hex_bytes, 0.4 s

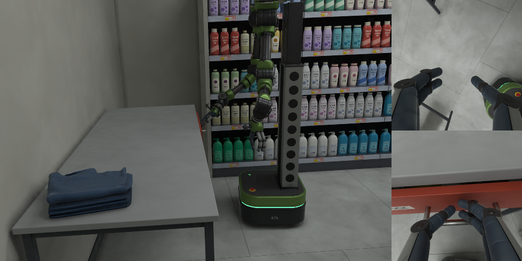R 25 702 2429, -72 69 -4, -7 -2 100, 4, tips 0 -11 146, 12 10 147, -12 10 147. L 298 647 1729, 0 97 -23, -39 21 89, 53, tips 0 36 146, 12 -35 147, -12 -35 147. Base. Camera 1452, -1 30 95, 100 4 0

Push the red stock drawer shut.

8387FC836800800800F838008008008007EE7FA800800800800800800800800800929800800800800800800800800800800800800
